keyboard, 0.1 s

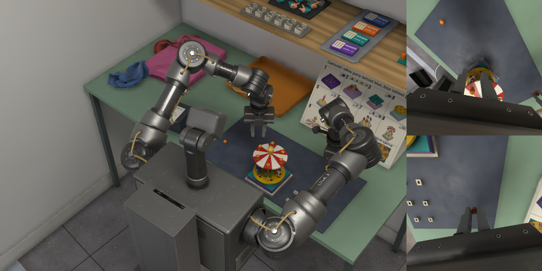R 415 1480 1284, 0 100 0, 48 0 88, 13. L 144 1398 1381, 0 100 0, 100 0 -8, 30. Base. Camera 1566, -3 71 70, 100 5 0

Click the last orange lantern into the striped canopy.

R> a23 r13 w2 q4 x13 L> a17 f16 w15
